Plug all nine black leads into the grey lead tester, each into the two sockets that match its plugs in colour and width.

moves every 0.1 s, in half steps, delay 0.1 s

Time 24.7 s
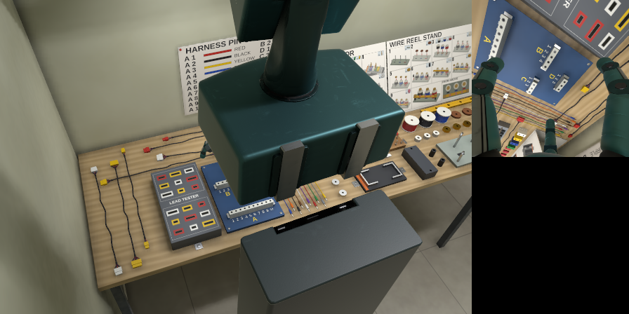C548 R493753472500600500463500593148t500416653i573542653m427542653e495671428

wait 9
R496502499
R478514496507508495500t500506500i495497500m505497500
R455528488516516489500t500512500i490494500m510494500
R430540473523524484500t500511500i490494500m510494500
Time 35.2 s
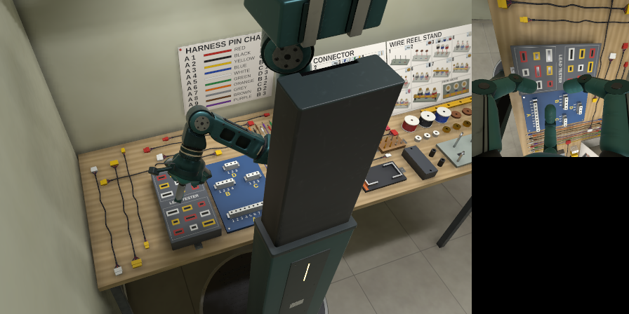C548 R460740433481597515523490597043t500470637i526515637m474515637e535707436

R465530581477536504500
R463530589474538507500
R468530588474538509500
R476524575478532510500
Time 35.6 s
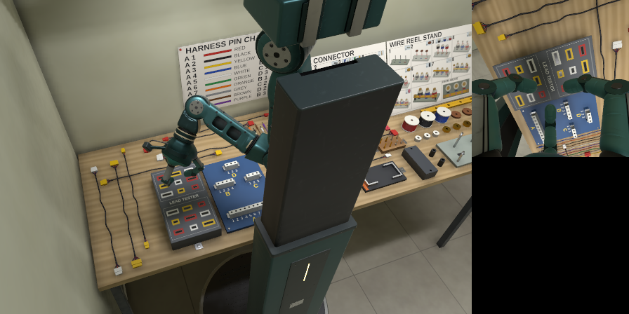C548 R452746450480598501548509588043t500470637i526515637m474515637e529708433

R484516556484524509500
R492508531491512504500
R496502509498504502500
hold
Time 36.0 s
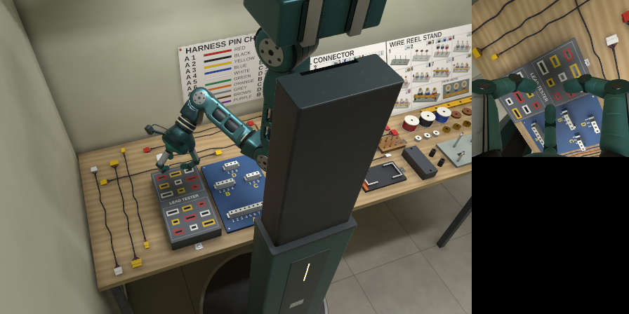C548 R449749460475597493559521578043t500470637i526515637m474515637e524708436

R500500498
hold
hold
B505500500
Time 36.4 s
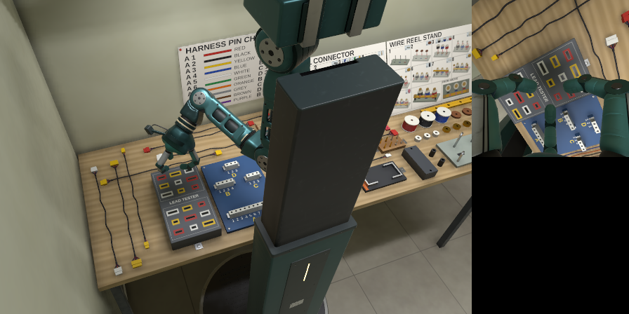C548 R449749460474596494559520578043t500470637i526515637m474515637e524708435

B517500500
B531500500
B537500500
B533500499
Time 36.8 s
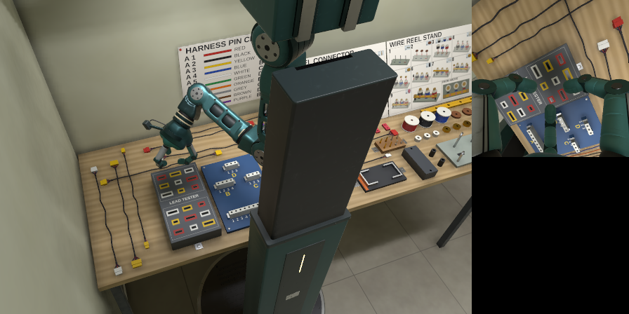C548 R446749467474596495559520578043t500470637i526515637m474515637e522708442

B519500499
hold
hold
hold
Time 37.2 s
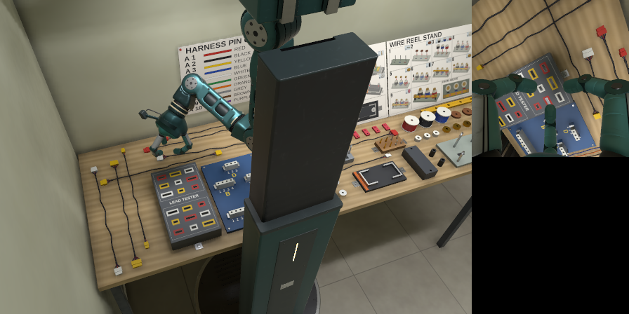C548 R443750476475597494559521578043t500470637i526515637m474515637e518708451

hold
hold
hold
hold
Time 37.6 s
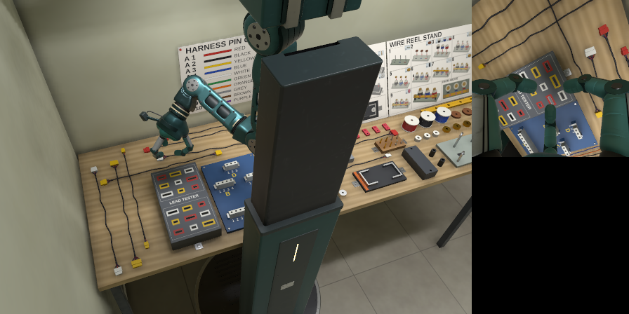C548 R443749475474597494559520578043t500470637i526515637m474515637e518708450

hold
hold
R495510517495508503500
R485524540487516506500
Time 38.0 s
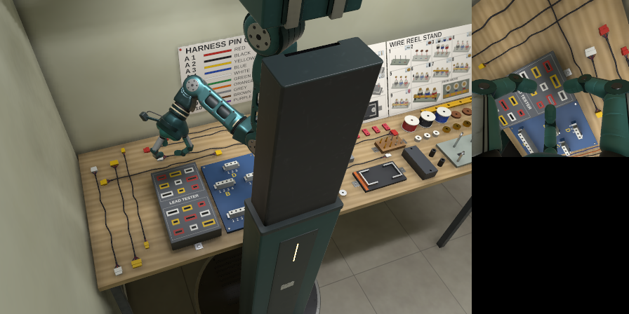C548 R443749475474596494559521578043t500470637i526515637m474515637e518708450

R479538559480522507500
R477546569478528510500
R479554569478534510500
R482558566480534509500
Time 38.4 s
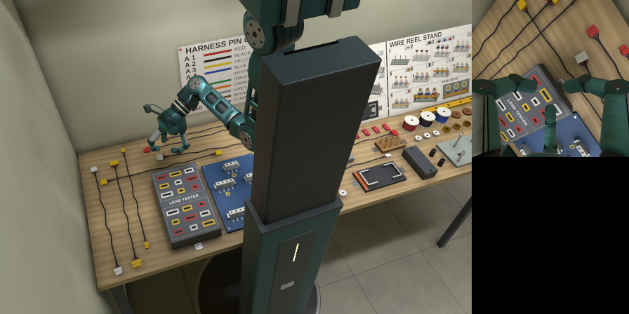C548 R438758488466593485571536561043t500470637i526515637m474515637e513708455

R487564561482532507500
R492568553487532504500
R497556538492524501500
R500536522496514499500
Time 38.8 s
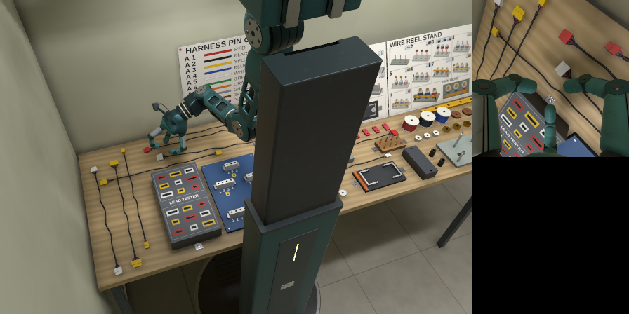C548 R436772500459589482581545538043t500470637i526515637m474515637e508706464

R500516510498508500500
hold
hold
R482524501502500498500
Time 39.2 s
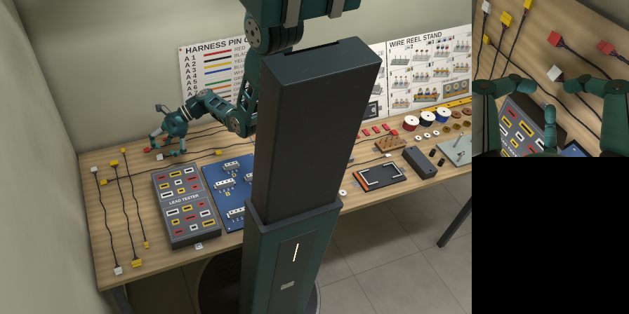C548 R436775502458589483583546533043t500470637i526515637m474515637e507706467

R463546503502502498500
R461546503502504500500
R471538503
R486526499
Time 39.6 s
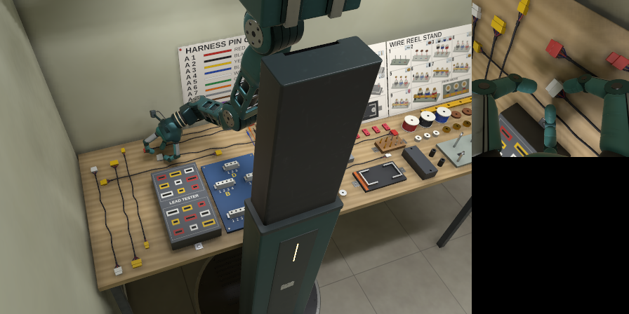C548 R429784503458589484583545532043t500470637i526515637m474515637e502704472

R498514500
R502506500
R500504500
R500502500
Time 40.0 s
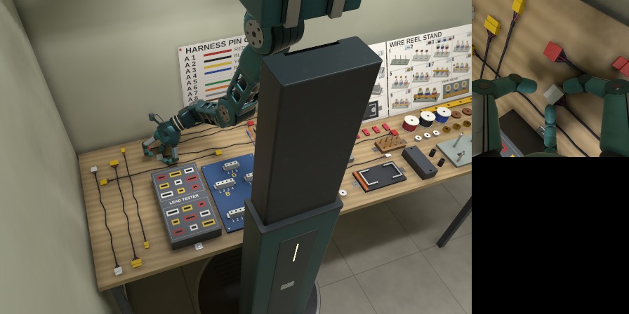C548 R428787503458589485583545532043t500470637i526515637m474515637e498702476

hold
hold
Ri497498500m503498500
R500500500t500506500i492496500m508496500
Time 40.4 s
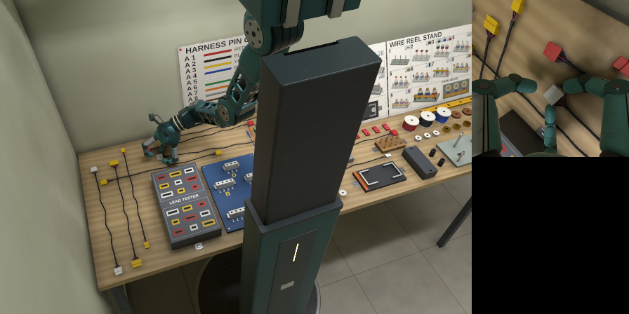C548 R428787503458589485583545532043t500470637i526515637m474515637e498702476

Rt500509500i489494500m511494500
Rt500512500i489494500m511494500
Rt500510500i500500498m500500498
Rt500508500m500500497
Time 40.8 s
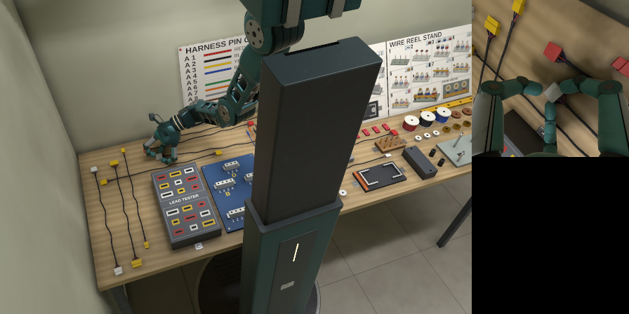C548 R428786503457589485583545532029t500481637i521512640m478512640e498702476

Rt500496499i492496495m508496495
Rt500499496i486492493m514492493
Rt500504493i480488487m520488487
Rt500510492i476486482m525486482
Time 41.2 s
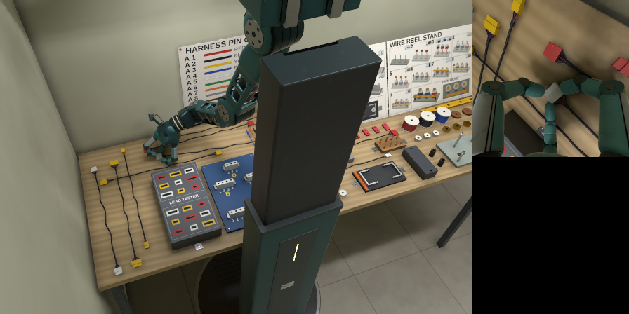C548 R428787503458589485583545532028t500483634i521512638m478513638e498702476

Rt500507496
Rt500502500
hold
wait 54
R500496500
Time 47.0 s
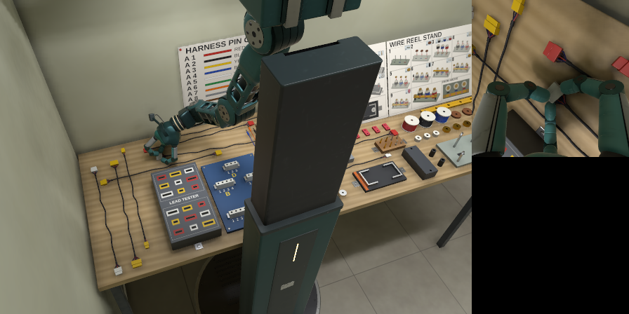C548 R428787503458589485583545532024t500490630i522512638m478513638e498702476

R500488500
R500476500
R498464500
R484444497501492504500
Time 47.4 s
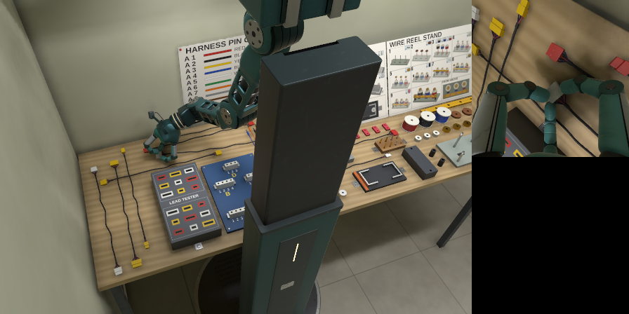C548 R428783503458589485583545532023t500490630i522513638m478512638e500703474

R469428494507484507500
R454414494513476508500
R447408490517474507500
R439408487519474508500
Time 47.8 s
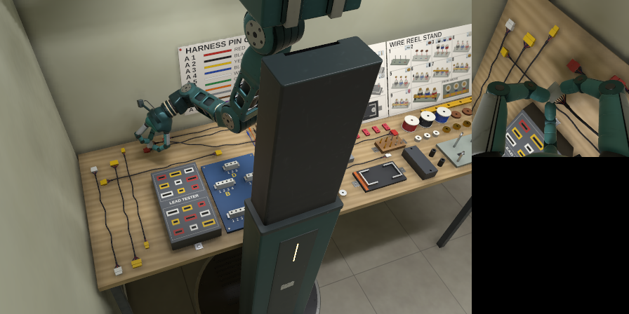C548 R420766502455588485576546546023t500490630i522513638m478512638e501704470

R437410486523474506500
R435410486525474507500
R434412484527476507500
R432414483528478505500
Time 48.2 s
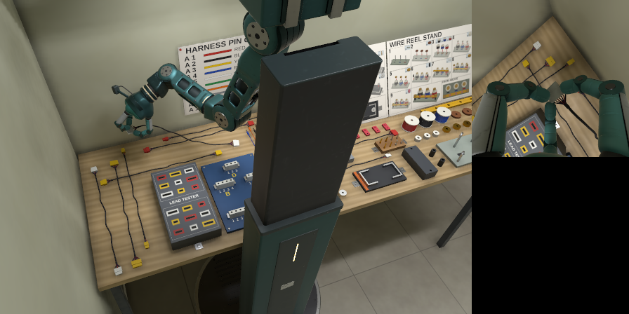C548 R407747499453588493563539567023t500490630i522513638m478512638e495703471

R432414485530480505500
R434414484531482506500
R437416480534482504500
R447426468539480497500
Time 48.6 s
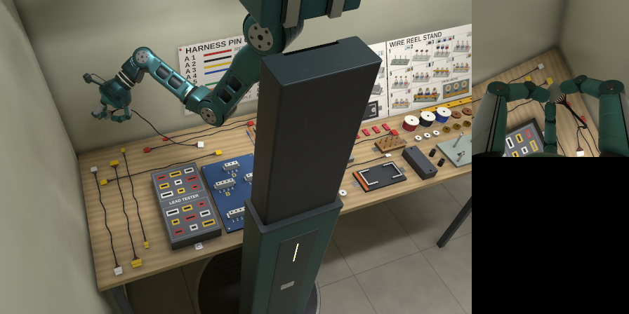C548 R392728496451587507551523583023t500490630i522513638m478512638e485699472

R464446453543478490500
R502490435536476480500
R536530423529476473500
R556552425524478470500
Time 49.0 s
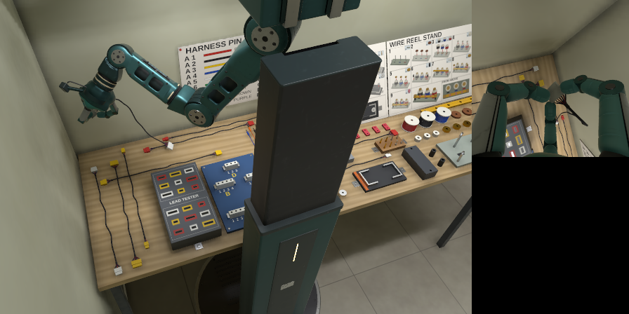C548 R388721485457587523536493593023t500490630i522513638m479512638e475695468

R564556430518480471500
R567560435513480474500
R566562437511480474500
R568562439511480474500
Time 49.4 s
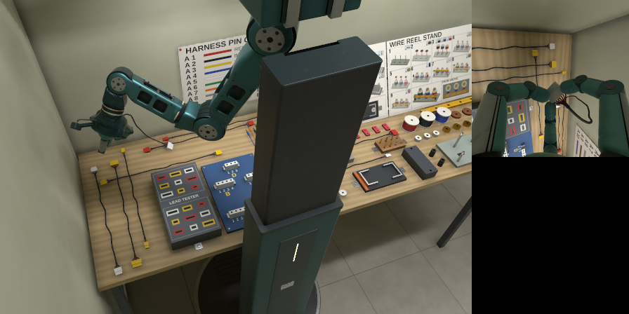C548 R402734470472591530518474595023t500490630i522513638m479512638e481700459

R570562442511480476500
R572562442510480477500
R573562444510480479500
R573562446508478479500
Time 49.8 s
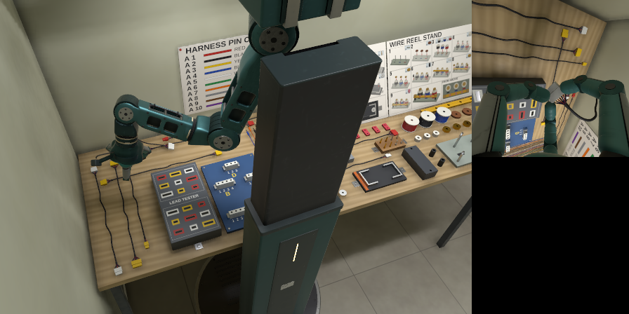C548 R418747457483592534498465594023t500490630i522513638m479512638e490703452

R573562446508478479500
R573562448508476481500
R574564451507476483500
R578564453505474483500
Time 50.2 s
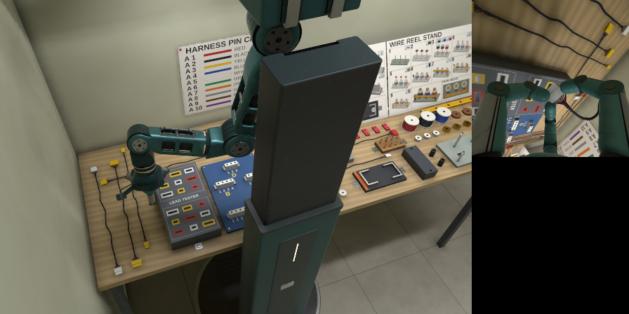C548 R434761445490592538476461589023t500490630i522513638m479512638e499706449

R575560457505474485500
R557546468502480488500
R536528480501488492500
R516514491
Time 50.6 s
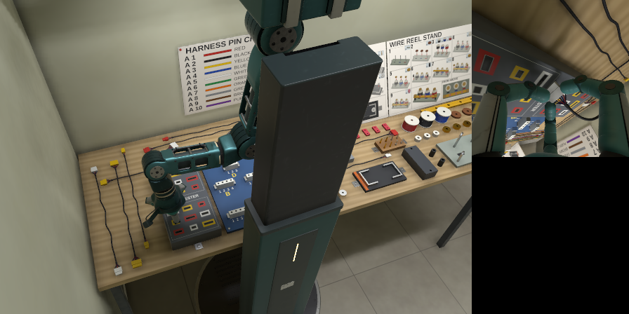C548 R448773437493591540458461582023t500490630i522513638m479512638e507707448

R504504499498498500500
hold
hold
R500500500
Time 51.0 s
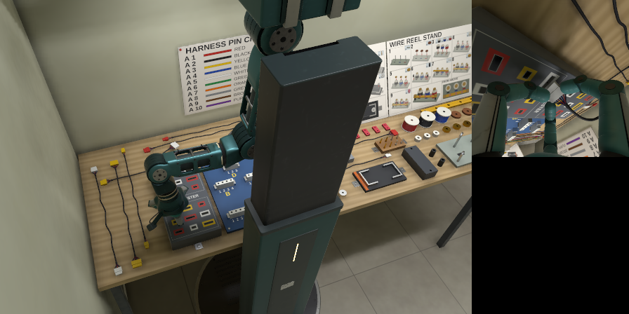C548 R449774436493592540456461581023t500490630i522513638m479512638e508707448

hold
hold
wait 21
R499506496504502501500
R499510494506502501500
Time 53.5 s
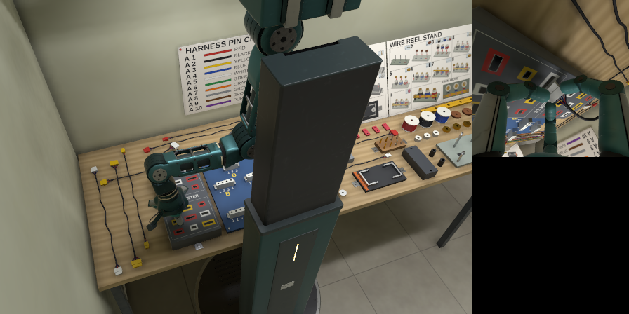C548 R449774436493592540456461581023t500490630i522513638m479512638e508707448

R499510494
R499508494
R501504496489502496500
R500500498476504489500
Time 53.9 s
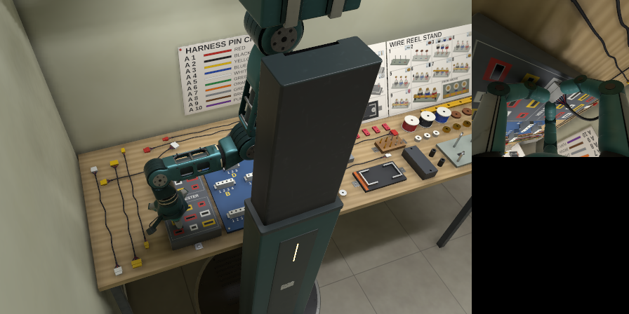C548 R449776435493590542457459580023t500490630i522513638m479512638e507707448

R500498498470504486500
R500498498470504486500
R500498498470502486500
R501498496474502487500
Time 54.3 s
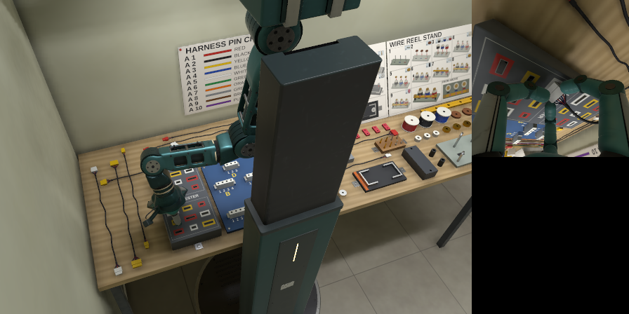C548 R449775435502597524457479588023t500490630i522513638m479512638e505707449

R501498496485502493500
R503500496494500497500
hold
hold
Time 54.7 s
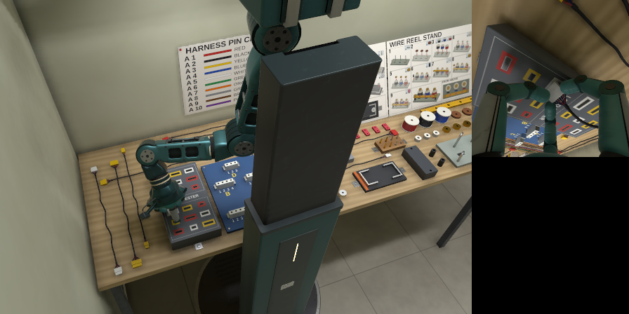C548 R449775435508599512458493590023t500490630i522513638m479512638e502707450

hold
hold
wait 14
R503504494541498512500
R503506494575498524500
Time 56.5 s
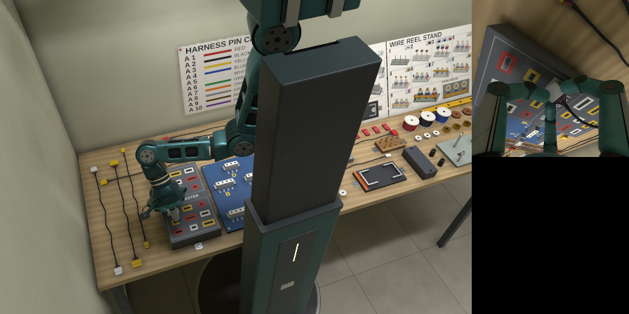C548 R449775435507599515458489590023t500490630i522513638m479512638e502707450

R503504494557498523500
R501504496519500510500
R500502498498504500500
R501502496491508496500
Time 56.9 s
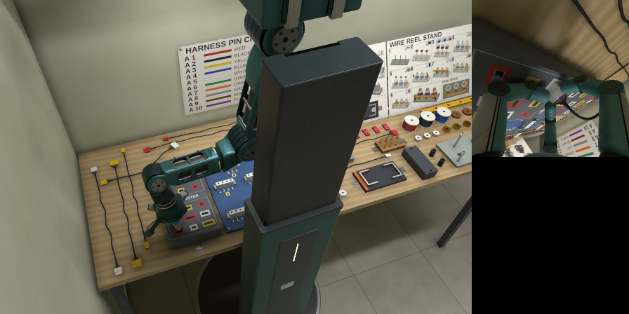C548 R449776435496588547461455581023t500490630i522513638m479512638e505707446

R501500492485510495500
R502500488481512492500
R503500486479510492500
R502500488477510494500
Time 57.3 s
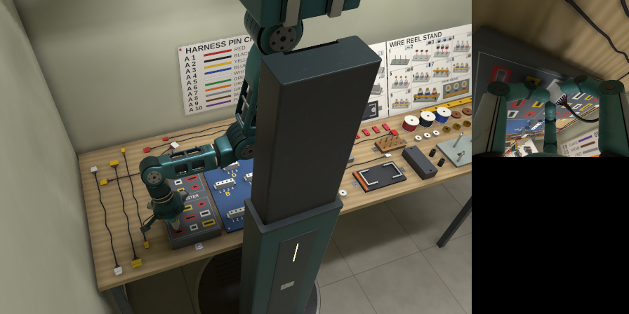C548 R449775434503593537466466588023t500490630i522513638m479512638e504707447

R503500492479508494500
R503502496481504494500
hold
hold
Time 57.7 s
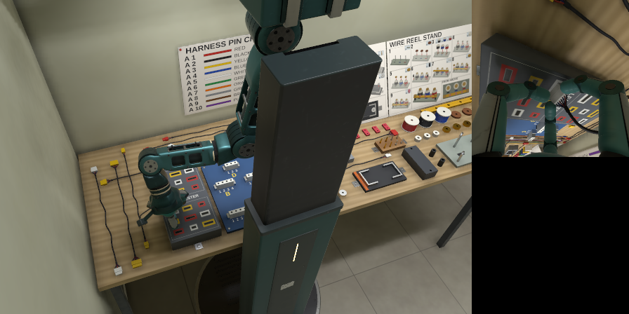C548 R449775433508597524470480593023t500490630i522513638m479512638e504707448

hold
hold
hold
hold
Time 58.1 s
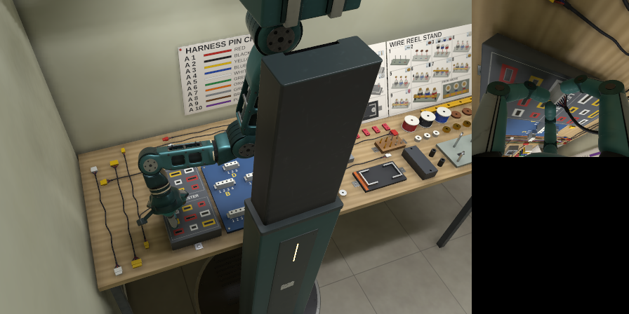C548 R449775433508597524470480593023t500490630i522513638m479512638e504707449

hold
hold
hold
hold
hold
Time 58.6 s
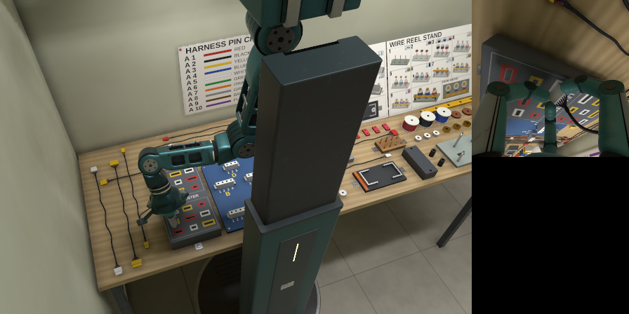C548 R449775433508597524470480593023t500490630i522513638m479512638e504707449

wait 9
R503500496
R503496496502498500500
R504498499521488510500
R506500501537478519500
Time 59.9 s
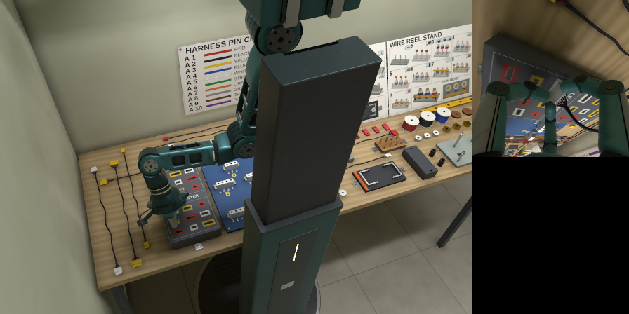C548 R450774432506596526469477592023t500490630i522513639m479512638e504707448

R504500501528484515500
hold
hold
R498500502500500500500
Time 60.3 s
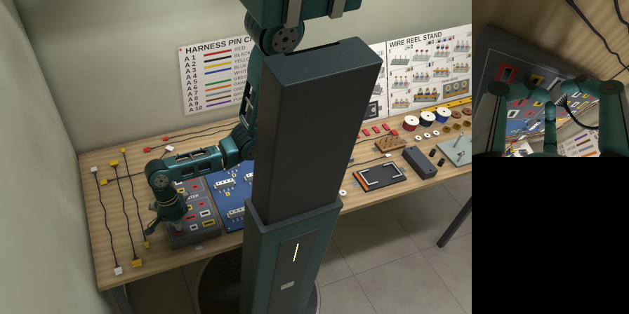C548 R450774433495591542463460584023t500490630i522513639m479512638e507707448

hold
hold
R500502500496502501500
R500506502494502501500
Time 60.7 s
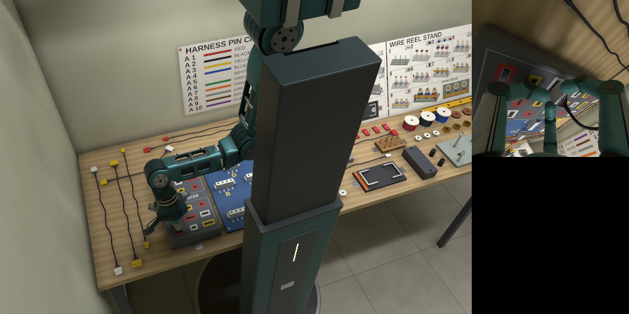C548 R450774433495591542463460584023t500490630i522513639m479512638e507707448

R500508502496502501500
R498508502496502499500
R500508498491504496500
R501508496483506493500
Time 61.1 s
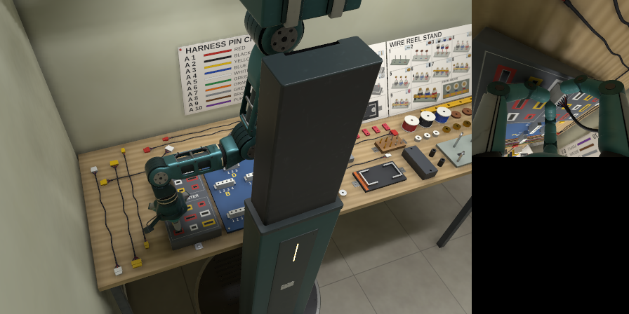C548 R450776433496593538465463586023t500490630i522513638m479512638e508707448

R501508496481506492500
R503506494483506493500
R503506496485504495500
R503506496487502496500
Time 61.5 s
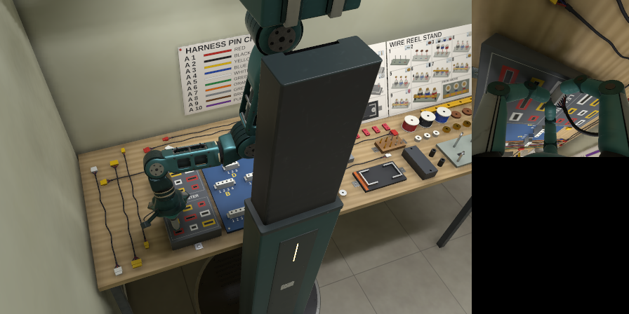C548 R450776432501597526468476591023t500490630i522513638m479512638e507707449

hold
hold
R502504498
hold
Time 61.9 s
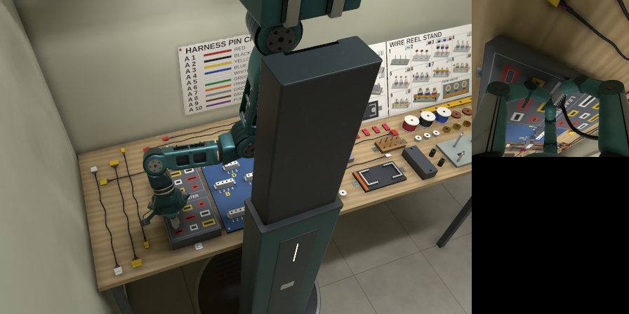C548 R450776432502598522468480593023t500490630i522513638m479512638e507707449

hold
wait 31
R500506500494500499500t500502499i473485479m526485479
R499508504491500496500t500503498i472484477m527484477
R499512504t500503498
